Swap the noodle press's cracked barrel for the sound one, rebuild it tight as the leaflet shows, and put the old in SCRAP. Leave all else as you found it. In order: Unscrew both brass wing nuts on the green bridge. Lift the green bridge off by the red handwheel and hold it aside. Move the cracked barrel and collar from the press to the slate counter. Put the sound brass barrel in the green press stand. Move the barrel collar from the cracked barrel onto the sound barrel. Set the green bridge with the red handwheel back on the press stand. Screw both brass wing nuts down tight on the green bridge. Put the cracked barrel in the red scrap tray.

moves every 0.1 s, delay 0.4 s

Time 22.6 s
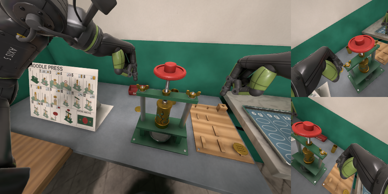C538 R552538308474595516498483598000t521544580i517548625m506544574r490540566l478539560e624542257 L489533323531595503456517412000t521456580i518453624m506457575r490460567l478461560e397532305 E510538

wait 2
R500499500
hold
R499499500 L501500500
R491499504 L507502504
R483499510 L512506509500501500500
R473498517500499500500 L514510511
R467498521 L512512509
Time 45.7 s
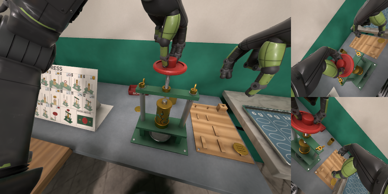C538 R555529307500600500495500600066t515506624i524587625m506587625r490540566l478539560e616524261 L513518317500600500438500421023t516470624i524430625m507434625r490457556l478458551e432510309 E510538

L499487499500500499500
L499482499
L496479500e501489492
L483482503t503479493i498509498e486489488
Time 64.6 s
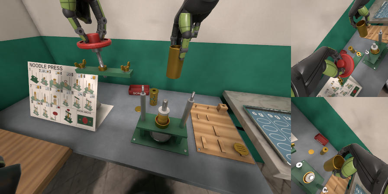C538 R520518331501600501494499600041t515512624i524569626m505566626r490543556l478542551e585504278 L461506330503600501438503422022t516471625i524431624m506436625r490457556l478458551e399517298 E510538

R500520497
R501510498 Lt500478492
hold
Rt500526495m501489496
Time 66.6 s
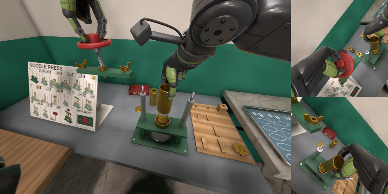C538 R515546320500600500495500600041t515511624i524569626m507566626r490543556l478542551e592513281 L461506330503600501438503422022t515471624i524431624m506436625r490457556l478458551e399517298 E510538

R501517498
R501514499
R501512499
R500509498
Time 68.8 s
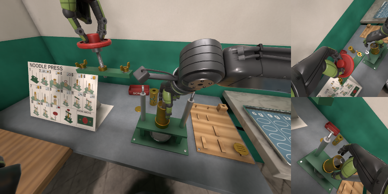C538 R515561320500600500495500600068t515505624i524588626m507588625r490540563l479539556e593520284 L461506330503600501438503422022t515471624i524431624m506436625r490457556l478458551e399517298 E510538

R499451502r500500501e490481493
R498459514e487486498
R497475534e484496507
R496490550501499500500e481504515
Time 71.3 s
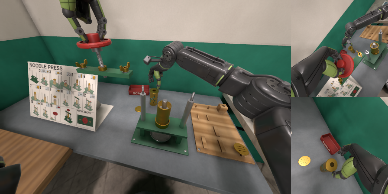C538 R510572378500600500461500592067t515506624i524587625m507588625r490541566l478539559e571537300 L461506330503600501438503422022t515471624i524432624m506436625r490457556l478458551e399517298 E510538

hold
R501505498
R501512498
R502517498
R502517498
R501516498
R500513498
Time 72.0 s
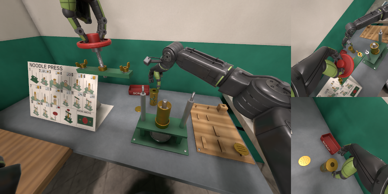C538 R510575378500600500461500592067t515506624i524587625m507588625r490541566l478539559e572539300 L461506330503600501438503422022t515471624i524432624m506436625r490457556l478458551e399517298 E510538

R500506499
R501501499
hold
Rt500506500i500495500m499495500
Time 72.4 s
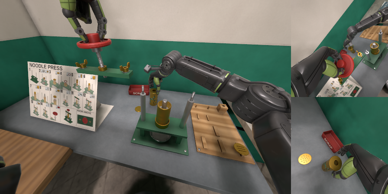C538 R510582378500600500461500592067t515506624i524587625m507588625r490541566l478539559e573543300 L461506330503600501438503422022t515471624i524432624m506436625r490457556l478458551e399517298 E510538

hold
Rt500506500i500495500m500495500
Rt500500501i500495500m500495500
Ri500495500m500495500
Ri500495500m500495500 Lt503479493i498510497
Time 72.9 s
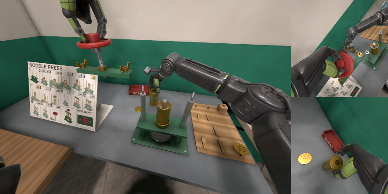C538 R510583378500600500461500592060t515509624i524583625m506584625r490541566l478539559e574543300 L461506330503600501438503422022t515471624i524432624m506436625r490457556l478458551e399517298 E510538

Rt500499500i500495500m500495500
Rt500498500i500495500m500495500
Ri500495500m500495500
Ri499500500m500495500
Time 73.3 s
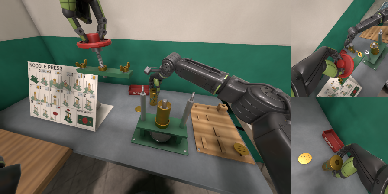C538 R510583378500600500461500592054t515508625i524577625m506578625r490541566l478539559e574543300 L461506330503600501438503422022t515471624i523432624m506436625r490457556l478458551e399517298 E510538

Rt501498500m500495500
Ri500501500m500498500
Rt501505500i500495499m500497499
Rt500513500i500492499m500495498r500500497l501500498
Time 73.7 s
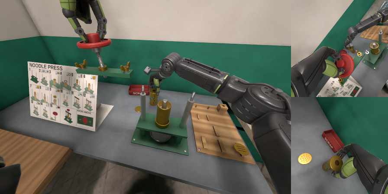C538 R510583378500600500461500592052t514506625i524574626m506572625r490541566l478539559e574543300 L461506330503600501438503422022t516471624i523431624m506436625r490457556l478458551e399517298 E510538

Rt501518499i499490498m500492497
Rr500500497l501501497
Rt501517498i499489498m500491497r500500497
Rl501500498 Lt501479493
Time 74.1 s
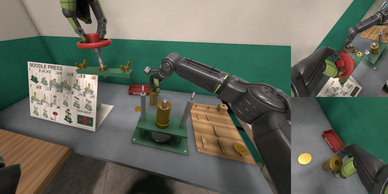C538 R510583378500600500461500592049t515508625i524573625m506571625r490541565l478539559e574543300 L461506329503600501438503422022t516471624i523431624m506436625r490457556l478458551e399517298 E510538

Rr500500497l500500498
Rl500500498
Rr500501497l500500498
R501497498
R501492499t502517499r500501498l500501498
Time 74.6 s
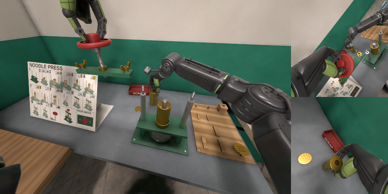C538 R510583378500600500461500592048t515508625i524572625m506570625r490540560l479540555e574543300 L461506329503600501438503422022t516471624i523431624m506436625r490457556l478458551e399517298 E510538

R501486499
R500479499t502517499r499501498
R500472498
R501461494500502500500r499501499l500501499e495478497
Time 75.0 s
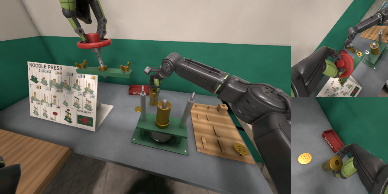C538 R510582378500600500461500592048t515508625i524572625m506570625r490541558l479540553e573543300 L461506329503600501438503422022t516471624i523431624m506436625r490457556l478458551e399517298 E510538

R502454489500504500500e498473494
R502452480500507500500e503472491
R503454472500510500500e507473489
R504455468500512500500e507471487 Lt500479493m499512495
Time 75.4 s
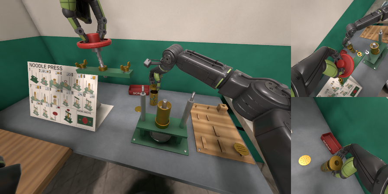C538 R510571377500600500462500593048t515508625i524572625m506569625r490542556l478541551e572537300 L461506329503600501438503422022t516471624i523431624m506436625r490457556l478458551e399517297 E510538

R503457466500513500500
R503460463500512500500
R503464459500511500500
R504471455499509500500
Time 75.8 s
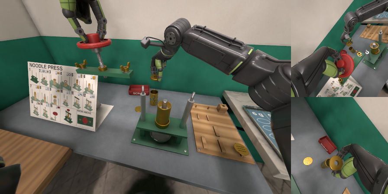C538 R511549365500600500478500598048t515508625i524572625m506569625r489543556l478542551e575524295 L461506329503600501438503422022t515471624i523431624m506436625r490457556l478458551e399517298 E510538

R504479450499506500500e513481483
R505488448e518485482
R505495447500501500500
R505501449
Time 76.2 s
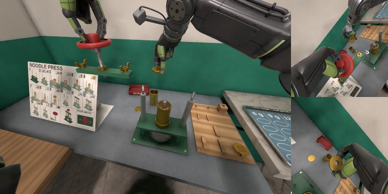C538 R512536350500600500492500600048t515508625i524572625m506569625r489543556l478542551e578514288 L461506330503600501438503422022t514470624i523431624m505436625r490457556l478458551e399517298 E510538

R505507455
R503517469t503518498m499493498r500501500
R501525484
R501526494
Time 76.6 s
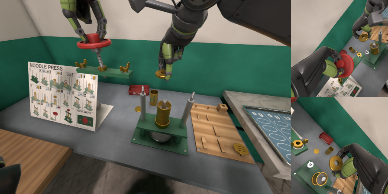C538 R514534328500600501495499600048t515508625i524572625m506569625r489543556l478542551e587509281 L461507330503600501438503422022t514470624i523431624m505436625r490457556l478458551e399517298 E510538

R501521498e504506502
R501511499499500500500t500518499
hold
hold
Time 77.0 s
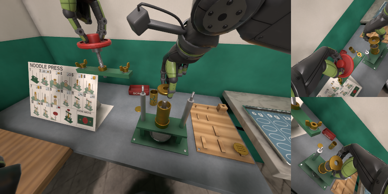C538 R515543319500600501495499600047t517508624i524572625m505569625r490543556l478542551e591512281 L461507330503600501438503422022t514470624i523431624m505436625r490457556l478458551e399517298 E510538

hold
hold
hold
hold
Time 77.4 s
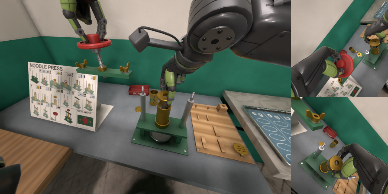C538 R515547319500600500495500600047t516508625i524572625m505569625r490543556l478542551e591513281 L461507330503600501438503422022t514470624i523431624m505436625r490457556l478458551e399518298 E510538

R502503500500500502500
R503507502500500504500
R503508502
R502508500500500502500
R500508498m501494499
R500507498
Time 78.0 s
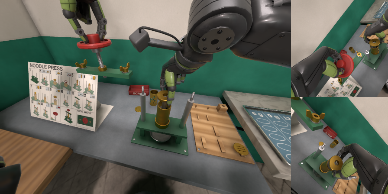C538 R515548320498600499495500600047t516508625i524572625m505569625r490543556l478542551e593515281 L461507330503600501438503422022t514470624i523431624m505436625r490457556l478458551e399518298 E510538

R501507499
R501507499
R501507499
R501506498
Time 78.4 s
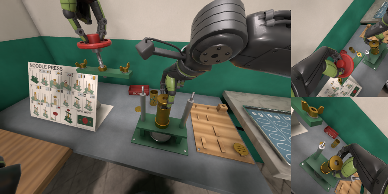C538 R515552320496600499495500600048t516508625i524572625m506569625r490543556l478542551e594517282 L461507330503600501438503422022t514470624i523431624m505436625r490457556l478458551e399518298 E510538

R501503498
hold
hold
hold
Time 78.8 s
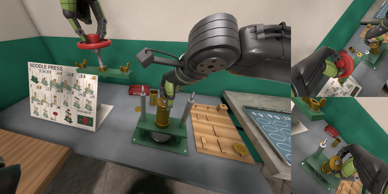C538 R515556320496600499495500600048t516508625i524572625m506569626r490543556l478542551e595519282 L461507330503600501438503422022t514470624i523431624m505436625r490457556l478458551e399518298 E510538

hold
Rt500509500i499495499m500497499
Rt500501500i500499500m500499500
Rt500498500i500502500m500502500
Rt500496500i500504500m500505500
Rt500491500i500515500m500517500r500499502l500499501
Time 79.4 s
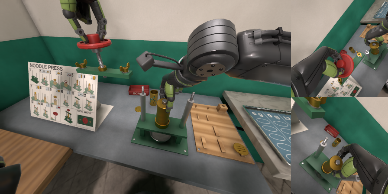C538 R515556320496600499495500600048t515508625i524572625m506569625r490543556l478542551e595519282 L461507330503600501438503422022t514470624i523431624m505436625r490457556l478458551e399518298 E510538

Rt500493500m500517500r500498505l500500503
Rt500499500m500512500r500499504l500499503
R501497499t500507500i499502500m500504500r500497504l501498506
R500489499r500498504
R500478498l500500503
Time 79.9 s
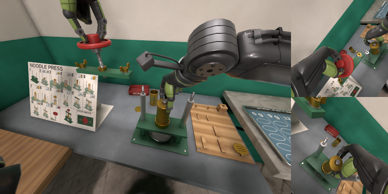C538 R515556320496600499495500600066t515500625i524582626m507581626r490543557l478541552e595519283 L461507330503600501438503422022t514470624i523431624m505436625r490457556l478458551e399518298 E510538

R500465497l500500502
R502456496r500500502
R511455493e500482486
R522461490500500499500e509486482 L503497498
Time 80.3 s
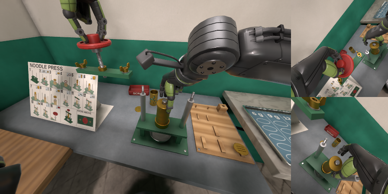C538 R515553320496600499495501600068t516505625i524587626m507588626r490539563l478539558e594517282 L461507330503600501438503422022t514470624i523431624m505436625r490457556l478458551e399518298 E510538

R536474488r500501501e521497479 L511497496
R545487486500500499500 L521498494
R549494485500500498500 L533499492500499501500
R549495485 L542498490e518482501
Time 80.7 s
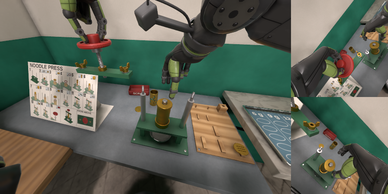C538 R520534318496600499495500600067t516506625i523587626m507588626r490539565l478539559e595510276 L462507330503600501438503422022t514470624i523431624m505436625r490457556l478458551e399517298 E510538

R547496486500500499500 L545498489500499500500e521479500
R544496487500500498500 L546498487500499500500e526482503
R534496489 L546499488500499500500
R523497492 L545498489500499500500
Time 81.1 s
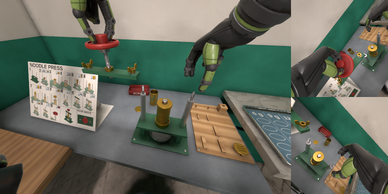C538 R539530312498600500495500600067t516506625i523587626m507588626r490540566l478539559e608514266 L474507327502600501438502421022t514470624i523431624m505436625r490457556l478458551e405513300 E510538

R511498496 L545498489500499500500
L544499489501498500500
L540500490
L533502491500499500500
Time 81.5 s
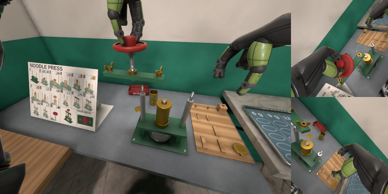C538 R554529308499600500495500600067t516506625i523587626m507588626r490540566l478539559e616520257 L492507323501600501440501420022t514470624i523431624m505436625r490457556l478458551e418506302 E510538

L519508494
L506513497
L499509499
hold
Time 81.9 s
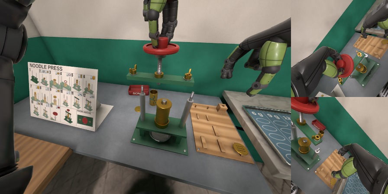C538 R556529308500600499495500600067t516506625i523587626m507588626r490540566l478539559e617520257 L512508318500600501441501419022t514470624i523431624m505436625r490457556l478458551e432501302 E510538

hold
hold
hold
R499499499
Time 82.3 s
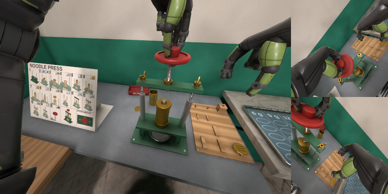C538 R555529308500600499495501600067t516506625i523587626m507588626r490540566l478539559e617520257 L514512318501600501441501419022t514470624i523432624m505436625r490457556l478458551e433502304 E510538

hold
hold
hold
hold
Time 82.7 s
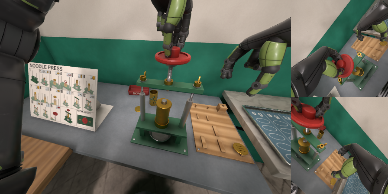C538 R556529308500600500495500600067t516506625i523587626m507588626r490540566l478539559e617520257 L514512318500600501441501419022t514470624i523432624m505436625r490457556l478458551e432502304 E510538

R497499500 L497498499
L496498500
hold
L499498499
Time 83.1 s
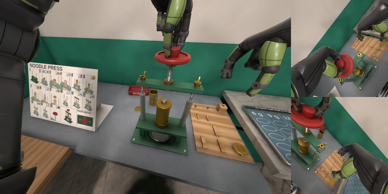C538 R556529308500600500495500600067t516506625i523587626m507588626r490540566l478539559e617520257 L514512318500600501441501419022t514470624i523432624m505436625r490457556l478458551e432502304 E510538

hold
hold
hold
L499499498500499500500
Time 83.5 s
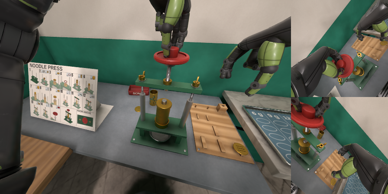C538 R555529308500600499495500600067t516506625i523587626m507588626r490540566l478539559e617520257 L513512318501600501441501419022t514470624i523432624m505436625r490457556l478458551e432502304 E510538

L499500497
L499500498500499500500
L498500499
L498501499
L499501499
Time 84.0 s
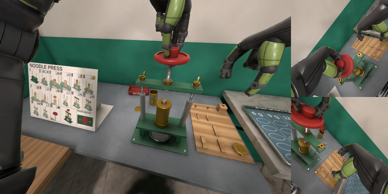C538 R555529308500600500495500600067t516506625i523587626m507588626r490540566l478539559e617520257 L514513318500600501442501418022t514470624i523432624m505436625r490457556l478458551e432502304 E510538

L499502499
L499502499
L499501499
L499500499
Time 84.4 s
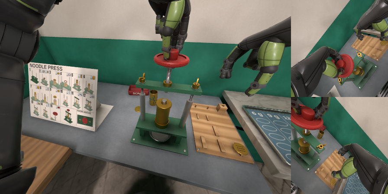C538 R555529308500600500495500600067t516506625i523587626m507588626r490540566l478539559e617520257 L513514317500600501443501418022t514470624i523432624m505436625r490457556l478458551e432503304 E510538

hold
hold
hold
hold
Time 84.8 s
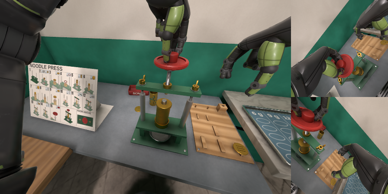C538 R555529308500600500495500600067t516506625i523587626m507588626r490540566l478539559e617520257 L514516317500600501443501418022t514470624i523432624m505436625r490457556l478458551e431503304 E510538

hold
L497499498
L496500497
L497500497
L498500498
L499500498
L499500498e498498498
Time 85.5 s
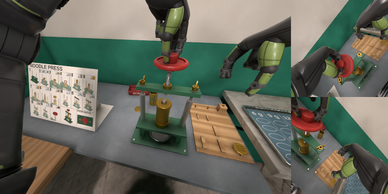C538 R555529308500600500495500600067t516506625i523587626m507588626r490540566l478539559e616520257 L513516317500600501443501418022t514470624i523431624m505436625r490457556l478458551e430504305 E510538

L499500499
L498500499
hold
hold
